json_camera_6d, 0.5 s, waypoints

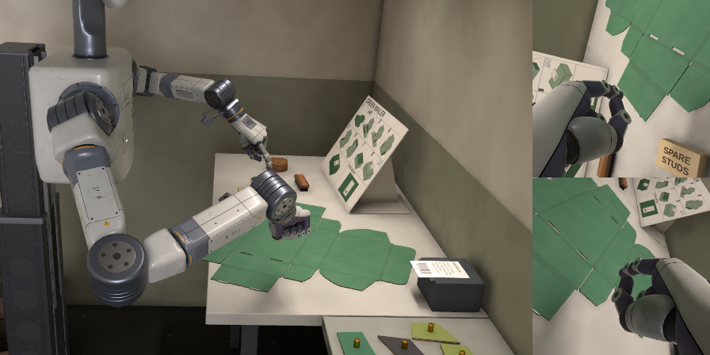R 45 157 1379, 12 89 44, 23 -46 86, 0, tips 32 78 94, 29 110 122, 5 40 64, -10 38 59, -22 38 55. L -36 -55 1895, 8 77 63, -86 -27 44, 0, tips 33 -78 94, 29 -110 121, 5 -40 64, -10 -37 59, -21 -37 54. Base. Camera 745, 5 -94 -35
{"right": {"position": [0.045, 0.157, 1.379], "rotation": [-0.966, 0.001, 0.258, 0.229, -0.458, 0.859], "gripper": 0.000, "thumb": [0.032, 0.078, 0.094], "index": [0.029, 0.110, 0.122], "middle": [0.005, 0.040, 0.064], "ring": [-0.010, 0.038, 0.059], "little": [-0.022, 0.038, 0.055]}, "left": {"position": [-0.036, -0.055, 1.895], "rotation": [-0.511, 0.574, -0.639, -0.855, -0.269, 0.442], "gripper": 0.000, "thumb": [0.033, -0.078, 0.094], "index": [0.029, -0.110, 0.121], "middle": [0.005, -0.040, 0.064], "ring": [-0.010, -0.037, 0.059], "little": [-0.021, -0.037, 0.054]}, "base": [0.000, 0.000, 0.000]}

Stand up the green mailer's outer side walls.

{"right": {"position": [0.041, 0.197, 1.394], "rotation": [-0.966, -0.001, 0.258, 0.230, -0.457, 0.859], "gripper": 0.000, "thumb": [0.032, 0.078, 0.094], "index": [0.029, 0.110, 0.122], "middle": [0.005, 0.040, 0.064], "ring": [-0.010, 0.038, 0.058], "little": [-0.022, 0.038, 0.055]}, "left": {"position": [-0.038, -0.016, 1.909], "rotation": [-0.511, 0.574, -0.639, -0.856, -0.269, 0.442], "gripper": 0.000, "thumb": [0.033, -0.078, 0.094], "index": [0.029, -0.110, 0.121], "middle": [0.005, -0.040, 0.064], "ring": [-0.010, -0.037, 0.059], "little": [-0.021, -0.037, 0.054]}, "base": [0.000, 0.000, 0.000]}
